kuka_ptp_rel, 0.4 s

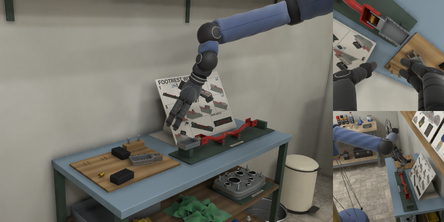R joints 72 49 -94 109 -62 -37 41, 775 -250 974, 41 0 -91, -17 98 -8, 56, tips 0 -40 176, 15 39 178, -15 39 178. Torso joints 924. Camera 231 864 1370, 45 -85 -28, -88 -48 3

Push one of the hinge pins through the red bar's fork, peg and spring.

PTP_REL {A1 -3.25, A2 -0.55, A3 3.78, A4 -1.66, A5 3.27, A6 -4.16, A7 23.72}
GRIP(56.8)
